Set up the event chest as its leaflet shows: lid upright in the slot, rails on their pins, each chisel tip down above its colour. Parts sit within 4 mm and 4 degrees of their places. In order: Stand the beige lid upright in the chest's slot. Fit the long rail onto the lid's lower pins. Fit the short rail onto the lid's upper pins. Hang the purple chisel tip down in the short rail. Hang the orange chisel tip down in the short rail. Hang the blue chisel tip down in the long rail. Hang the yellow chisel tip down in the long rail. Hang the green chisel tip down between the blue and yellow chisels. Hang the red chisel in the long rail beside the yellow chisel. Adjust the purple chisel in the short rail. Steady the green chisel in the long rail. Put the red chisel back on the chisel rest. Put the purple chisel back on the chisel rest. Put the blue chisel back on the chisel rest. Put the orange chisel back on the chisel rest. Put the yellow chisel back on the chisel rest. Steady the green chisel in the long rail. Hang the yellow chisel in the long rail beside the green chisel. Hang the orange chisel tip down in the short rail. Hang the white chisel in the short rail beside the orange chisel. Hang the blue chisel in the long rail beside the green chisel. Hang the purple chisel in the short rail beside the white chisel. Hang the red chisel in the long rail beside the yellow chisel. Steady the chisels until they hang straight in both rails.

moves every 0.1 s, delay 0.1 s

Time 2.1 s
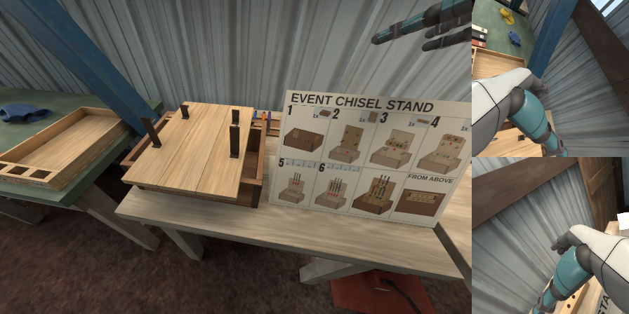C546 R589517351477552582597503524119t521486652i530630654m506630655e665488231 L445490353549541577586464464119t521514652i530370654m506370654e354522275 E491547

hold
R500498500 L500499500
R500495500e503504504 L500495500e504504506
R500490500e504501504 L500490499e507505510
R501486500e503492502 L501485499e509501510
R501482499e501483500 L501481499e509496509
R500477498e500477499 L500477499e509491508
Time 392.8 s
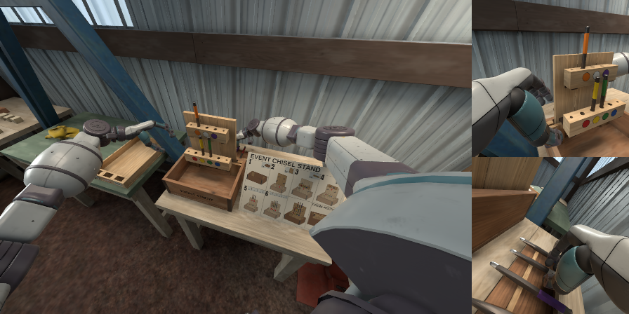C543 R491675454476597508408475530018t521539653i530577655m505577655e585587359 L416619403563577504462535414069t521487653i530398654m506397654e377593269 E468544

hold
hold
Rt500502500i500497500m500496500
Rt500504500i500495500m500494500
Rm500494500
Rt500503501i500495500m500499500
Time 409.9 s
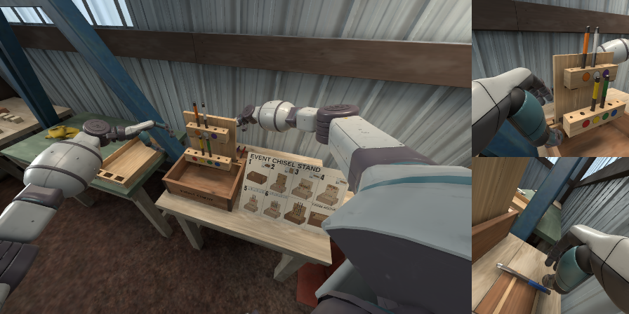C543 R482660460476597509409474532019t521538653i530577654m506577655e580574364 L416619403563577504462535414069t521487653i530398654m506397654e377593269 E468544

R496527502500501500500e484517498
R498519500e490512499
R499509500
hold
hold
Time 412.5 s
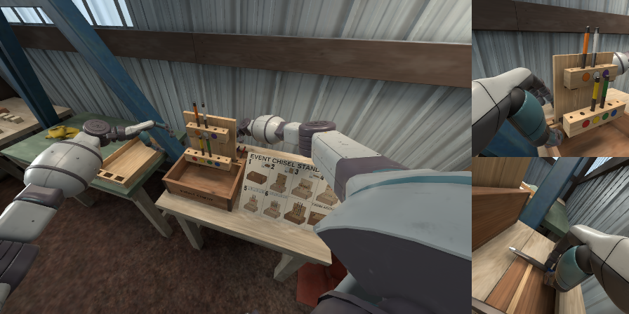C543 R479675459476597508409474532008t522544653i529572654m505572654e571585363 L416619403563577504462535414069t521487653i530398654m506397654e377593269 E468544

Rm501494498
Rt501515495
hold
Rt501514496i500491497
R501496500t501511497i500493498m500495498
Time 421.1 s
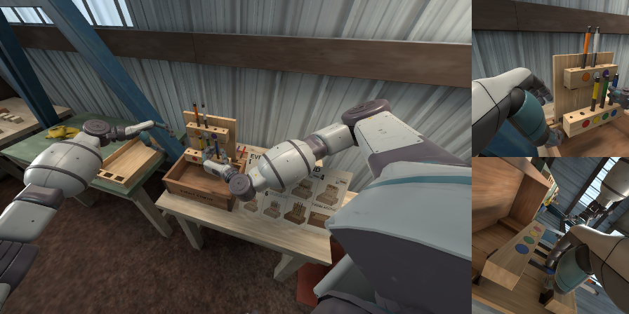C543 R480623389503504600400501503020t521538653i530577654m506578655e603566358 L416619403563577504462535414069t521487653i530398654m506397654e377593269 E468544

R500500493
R499499487
R499499485
R500499486
R500500491
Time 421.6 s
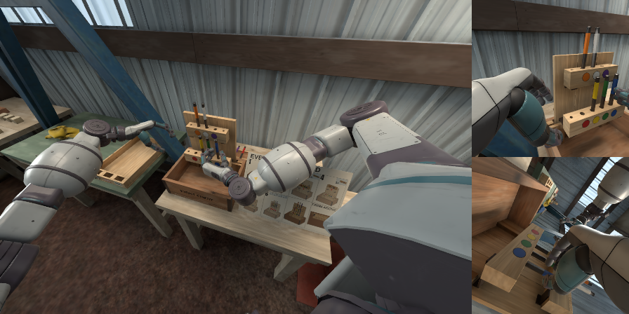C543 R480623384503504600400501503020t521538653i530578654m506578655e602567358 L416619403563577504462535414069t521487653i530398654m506397654e377593269 E468544

hold
hold
hold
R495497498502501501500
R489492496504502502500e482505507
R479484494506503503500e471507511
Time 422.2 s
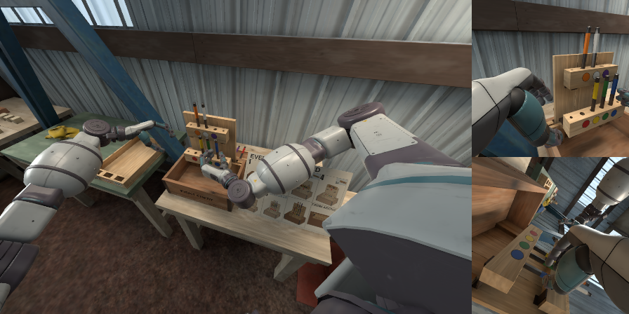C543 R479622382504502600400500504020t521538653i530578654m506578655e601568358 L416619403563577504462535414069t521487653i530398654m506397654e377593269 E468544

R471475495507504503500e464506513
R465465499507504503500e462502514
R464457505506503502500e464494514
R468452512e475484512
R473449518500499500500e488475509
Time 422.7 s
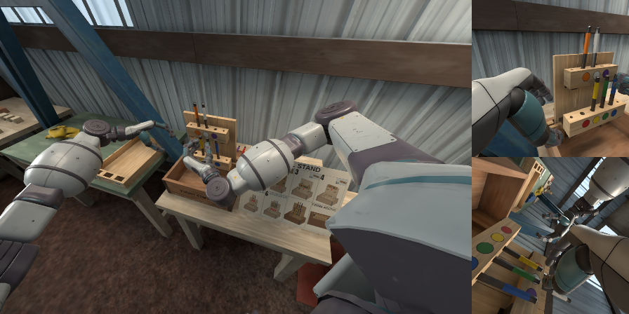C543 R464605382510492599401496509020t521538653i530578654m506578655e584569364 L416619403563577504462535414069t521487653i530398654m506397654e377593269 E468544

R482449524498497499500e503467505
R489453526496495498500e514465501
R496461526495495497500e520468498
R500470524495495497500
R502481519
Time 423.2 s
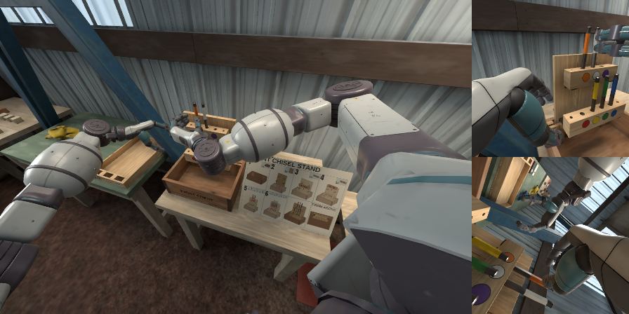C543 R456583394504497600400499504020t521538653i530578654m506578655e585554367 L416619403563577504462535414069t521487653i530398654m506397654e377593269 E468544

R502488515499498499500
R501494510
R500497506
R500499502
hold
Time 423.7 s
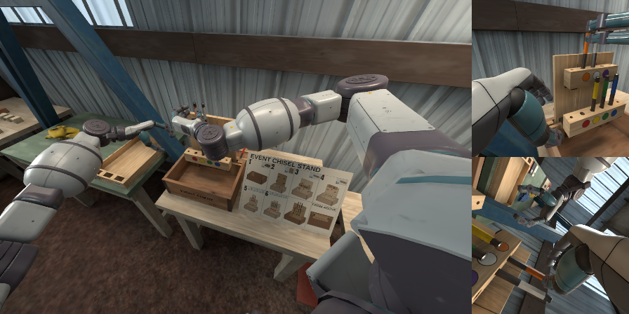C543 R457578400502498600400500502020t521538653i530578654m506578655e590550365 L416619403563577504462535414069t521487653i530398654m506397654e377593269 E468544

hold
hold
R496500507
R493500513
R494500512
R497501505
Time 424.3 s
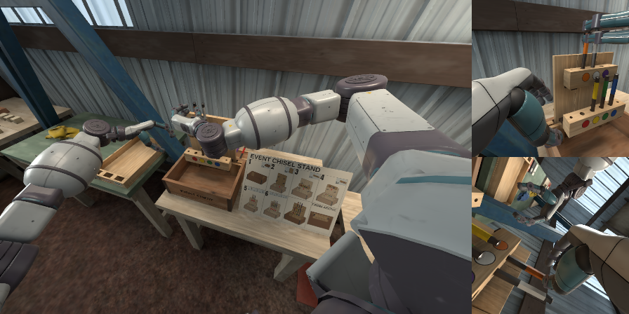C543 R456578403502498600400500502020t521538653i530578654m506578655e590550366 L416619403563577504462535414069t521487653i530398654m506397654e377593269 E468544

hold
hold
R501500496
R502500493e500497500
R501500486e498497501
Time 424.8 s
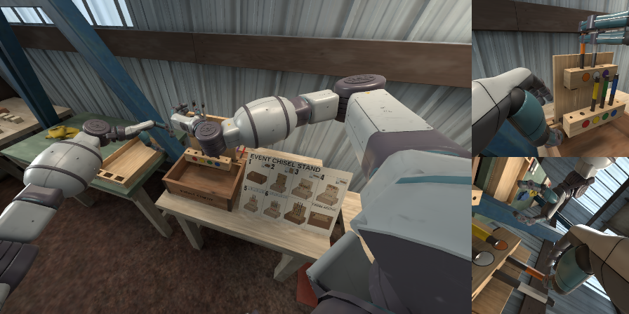C543 R455578404502498600400500502020t521538653i530578654m506578655e589550366 L416619403563577504462535414069t521487653i530398654m506397654e377593269 E468544

R501500481
R500500485
R500500494
hold
hold
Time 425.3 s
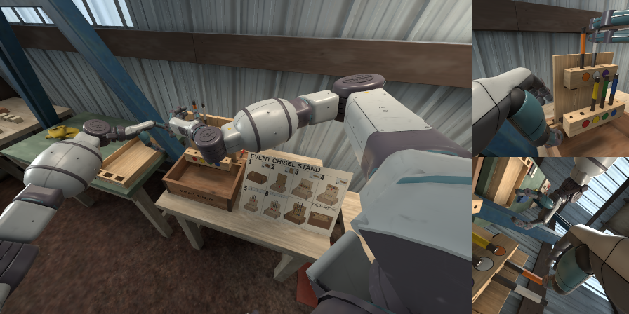C543 R455578397501498600400500501020t521538653i530578654m506578655e588550366 L416619403563577504462535414069t521487653i530398654m506397654e377593269 E468544

hold
hold
R498492500497501501500t500501500m500499499
R497484500494502502500i500499500
R495472503490503504500m500499500
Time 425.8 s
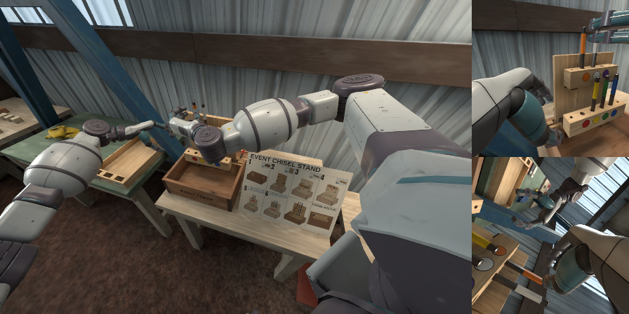C543 R455577397502499600400500502020t521538653i530578654m506578655e588549366 L416619403563577504462535414069t521487653i530398654m506397654e377593269 E468544

R495465507486504506500e496478502
R496461514482504507500e499473500
R499464520479505508500e503474499
R505476529477505508500e510481496
R511491536476504508500e516489494
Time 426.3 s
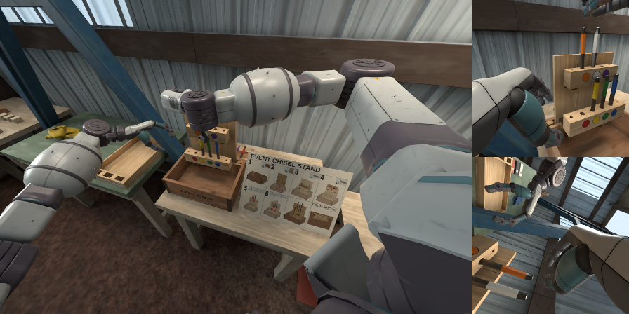C543 R454562403508525596401491510018t521539653i530577654m506577655e587539366 L416619403563577504462535414069t521487653i530398654m506397654e377593269 E468544

R519506542476503508500e524497491
R524519544477502507500e526503490
R529530543478502507500e528507489
R531535539480502507500e526509489
R532541534481501506500e526510488
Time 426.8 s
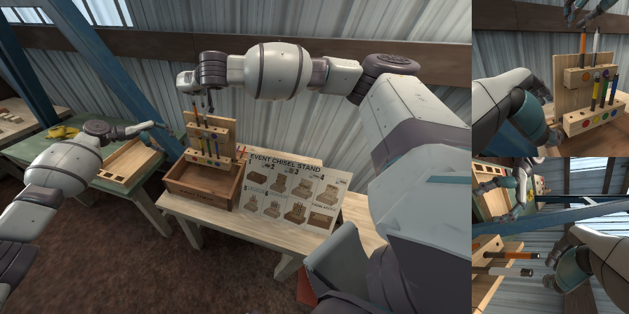C543 R463568421507562578403485521018t521539653i530577654m506577655e598537362 L416619403563577504462535414069t521487653i530398654m506397654e377593269 E468544

R533543531483501506500e524510488
R534545528484501506500
R534548525484501505500
R534549522485500505500
R533548521486500505500
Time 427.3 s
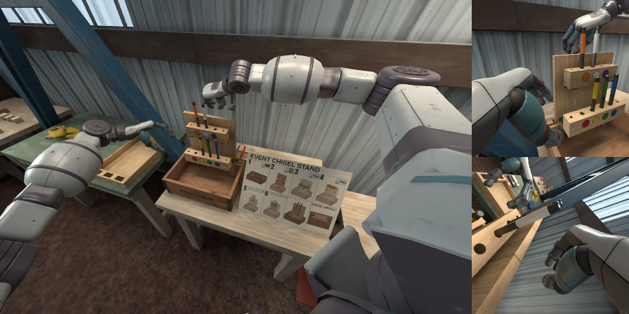C543 R480591436501583555406483528018t521539653i530577654m506577655e608543357 L416620403563577504462535414069t521487653i530398654m506397654e377593269 E468544

R533550519486501505500
R532551518486501505500e507509496
R531552516487500505500e504510497
R529554515488500505500e502515498
R526555513488500506500e498520499
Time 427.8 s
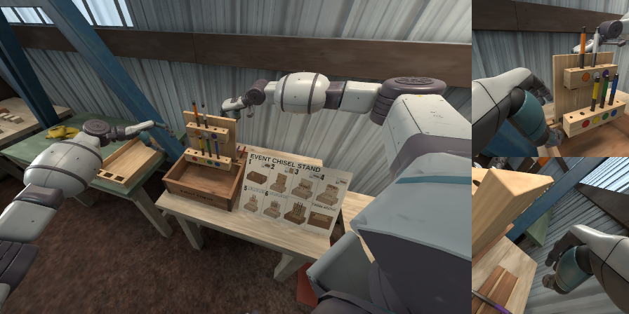C543 R496617444493594533408482533018t521539653i530577654m506577655e613548354 L416620403563577504462535414069t521487653i530398654m506397654e377593269 E468544

R523559511488500506500
R517559510490500507500
R513560508491500507500
R507560506493500506500
R503554505495500505500e484536501
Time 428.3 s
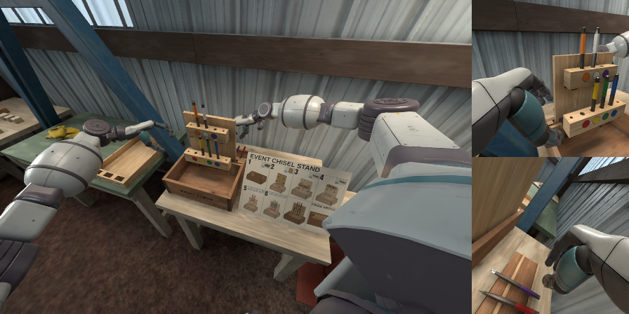C543 R506646449482597515410478537018t521539653i530577654m506577655e610563354 L416620404563577504462535414069t521487653i530398654m506397654e377593269 E468544

R499544503497500504500e485529501
R498536502e487523500
R498523501500501501500e491516499
R498513500e494509499
R500506500e498504500
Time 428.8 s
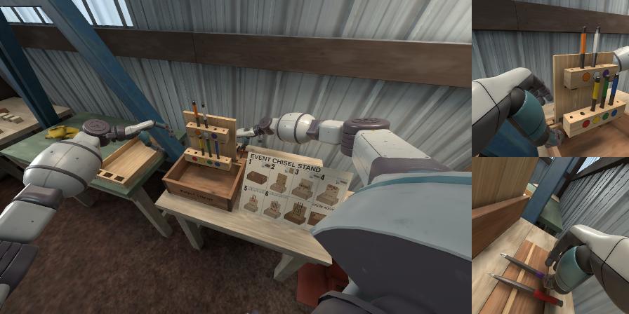C543 R506667450476597509411475539018t521539653i530577654m506577655e603577354 L416619403563577504462535414069t521487653i530398654m506397654e377593269 E468544

Re499501500
R500501500
hold
hold
hold
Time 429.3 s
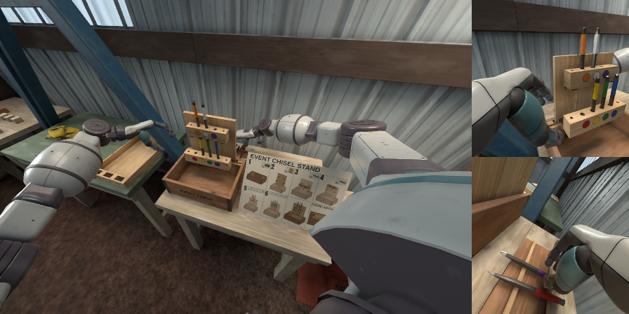C543 R506669451476597510412474539018t521539653i530577654m506577655e602578354 L416619404563577504462535414069t521487653i530398654m506397654e377593269 E468544

R500500500
hold
hold
hold
hold
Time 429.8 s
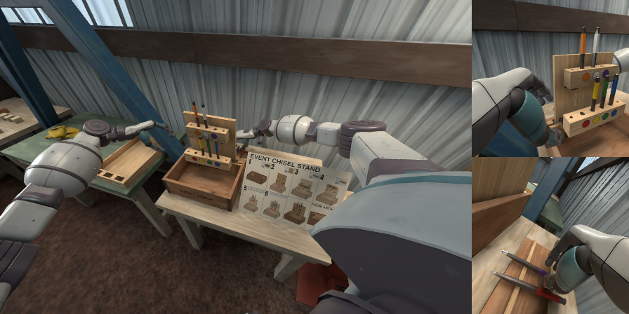C543 R506669450477597510411475539018t521539653i530577654m506577655e602579354 L416619403563577504462535414069t521487653i530398654m506397654e377593269 E468544

R498502499499499498500
R496504499499499496500
R492506499498499494500
R492508500497499492500
R494509500498499494500
R496510500499499496500
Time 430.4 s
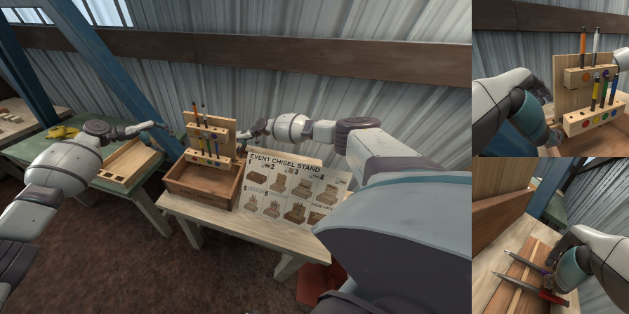C543 R504672450484598507409483538018t521539653i530577654m506577655e598577357 L416619403563577504462535414069t521487653i530398654m506397654e377593269 E468544

R499509500
R499505501
R500503500
hold
hold
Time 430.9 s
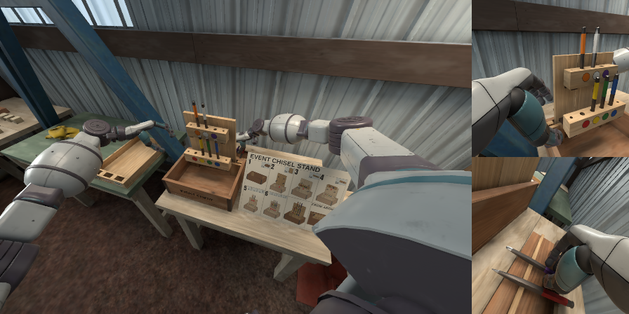C543 R503675450487599505408486538018t521539653i530577654m506577655e594578358 L416619403563577504462535414069t521487653i530398654m506397654e377593269 E468544

Rt500502500i500499500m500498500
Rt500505500i500496500m500494500
hold
Rt500505500i500496500m500494500
Rt500499500i500496500m500500499
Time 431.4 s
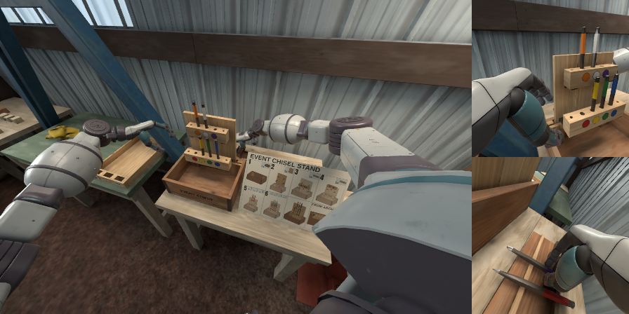C543 R503675450487599506408486538011t521542654i530574654m505573655e594578358 L416619403563577504462535414069t521487653i530398654m506397654e377593269 E468544

Ri500498500
Rt501508498i500498499m500496499
Rt501515496i500494498m501494499
Rt502519494i499491497m501493498
hold
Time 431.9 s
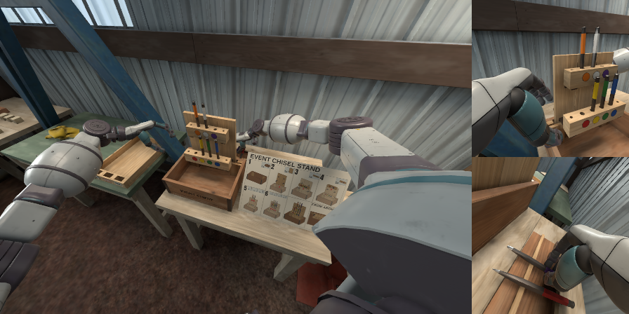C543 R503675450487599506408486538008t521544653i530572655m506572655e594578358 L416619403563577504462535414069t521487653i530398654m506397654e377593269 E468544

Ri499490496m500492496
Rt501515495
hold
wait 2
R500500501
hold
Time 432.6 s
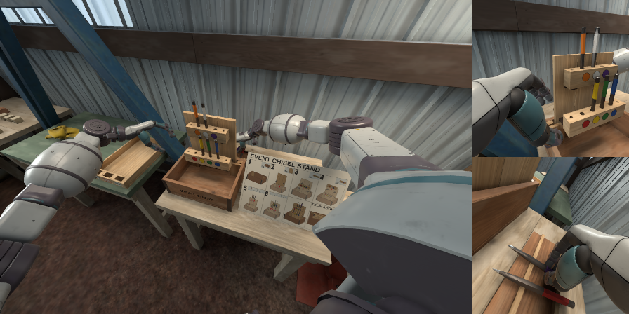C543 R503675450487599506408486537007t521544653i529572654m505571655e594578358 L416619403563577504462535414069t521487653i530398654m506397654e377593269 E468544

R500499501
hold
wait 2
R500496500t500513496i500492497
R500491500t500511497i501493498m501493497
R501481500501500500500t500509497i501494498m501494497e508486501
